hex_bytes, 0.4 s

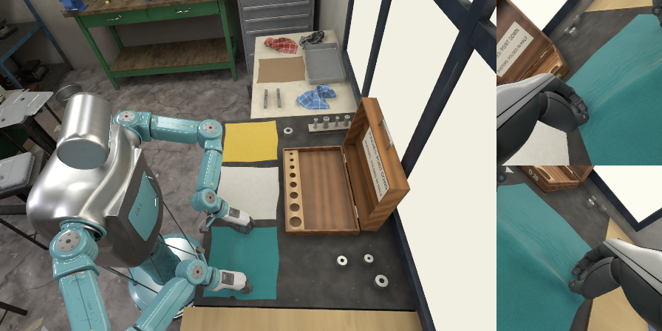R -154 991 294, 1 100 0, 100 -1 -5, 9, tips 16 38 123, 21 61 125, 4 63 124. L -142 992 501, 1 100 0, -100 1 5, 3, tips 16 -42 121, 21 -56 123, 4 -64 124. Base. Camera 1005, -9 77 63, 99 12 0

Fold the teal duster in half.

802800806800800800FFF8198F579E7F47577C98007A47EF7FC806807800800800FFF80B7917DB80384B7E57FD8307FC800800800
